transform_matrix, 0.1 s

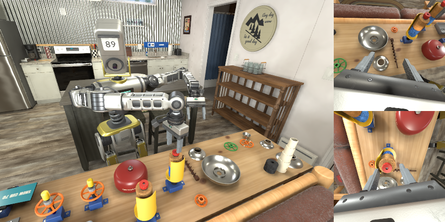R 542 18 253, 0 0 -100, -100 3 0, 55. L 421 294 247, 58 -41 -71, -58 -82 0, 79. Base. Camera 933 -339 685, -70 56 -45, 62 79 2
right matrix: -0.030 -1.000 0.000 0.542 -1.000 0.030 -0.001 0.018 0.001 0.000 -1.000 0.253; gripper: 0.055
left matrix: 0.580 -0.575 0.577 0.421 -0.407 -0.818 -0.407 0.294 0.706 0.002 -0.708 0.247; gripper: 0.079
base: 0.000 0.000 0.000

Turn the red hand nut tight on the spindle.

right matrix: -0.028 -1.000 -0.001 0.512 -1.000 0.028 -0.001 0.003 0.001 0.001 -1.000 0.275
left matrix: 0.580 -0.575 0.577 0.420 -0.407 -0.818 -0.407 0.294 0.706 0.001 -0.709 0.247
